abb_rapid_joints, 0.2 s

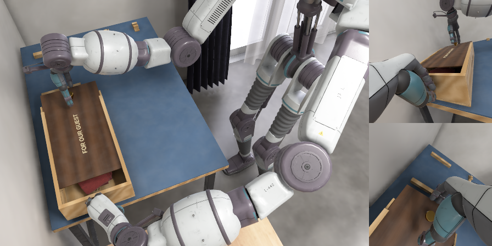R joints 48 -1 4 76 -29 -113 84, 771 -296 117, 4 23 -97, -14 -96 -23, 98, tips 22 0 153, 30 117 154, 6 119 154. L joints 65 31 -64 47 132 -58 -73, 813 158 63, -7 -50 -86, -48 78 -41, 3, tips 21 -46 153, 30 -68 154, 6 -70 154. Torso joints 554. Camera 809 629 1038, -30 -51 -80, -86 50 0
T_ROB_R: MoveAbsJ [48.4,-1.0,4.1,75.9,-29.4,-113.3,84.0], vmax, fine, tool0;
T_ROB_R: g_MoveTo 97.8;
T_ROB_R: Set_thumb [21.7,-0.4,153.1];
T_ROB_R: Set_index [30.0,117.0,153.6];
T_ROB_R: Set_middle [6.1,118.6,153.7];
T_ROB_L: MoveAbsJ [65.0,30.9,-63.8,47.4,131.7,-58.4,-73.3], vmax, fine, tool0;
T_ROB_L: g_MoveTo 2.9;
T_ROB_L: Set_thumb [21.3,-46.0,153.2];
T_ROB_L: Set_index [30.0,-68.3,154.0];
T_ROB_L: Set_middle [6.0,-70.4,154.2];
Set_torso [554.3];

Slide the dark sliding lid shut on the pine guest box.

T_ROB_R: MoveAbsJ [48.7,-1.3,2.1,75.2,-27.3,-114.1,86.5], vmax, fine, tool0;
T_ROB_R: g_MoveTo 88.4;
T_ROB_R: Set_thumb [21.7,2.6,153.1];
T_ROB_R: Set_index [30.0,110.0,154.6];
T_ROB_R: Set_middle [5.1,109.6,154.7];
T_ROB_L: MoveAbsJ [65.1,30.8,-63.9,47.6,131.5,-58.2,-73.2], vmax, fine, tool0;
T_ROB_L: g_MoveTo 6.7;
T_ROB_L: Set_thumb [21.3,-45.8,153.2];
T_ROB_L: Set_index [30.9,-76.0,155.7];
T_ROB_L: Set_middle [6.0,-70.6,155.1];
